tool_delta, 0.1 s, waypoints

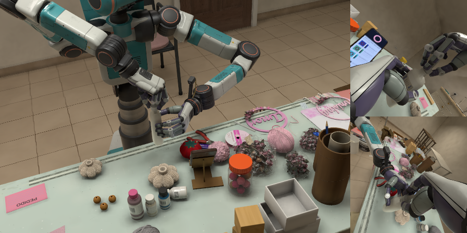R -114 648 962, -2 100 1, 99 2 -15, 17, tips 15 29 122, 24 59 122, 7 62 123, -8 29 64, -17 31 57. L -114 714 959, -97 0 -25, -25 0 97, 46, tips 15 -15 122, 21 -76 123, 4 -77 123, -13 -77 119, -28 -73 107. Camera 876, -5 59 81, 100 8 0

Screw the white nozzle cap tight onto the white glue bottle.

R499499501501497523485t501518494i498494498m499487494r499499500l500500501 L501500500500500500486t500469490i500521496m500513497r500504499l501502500
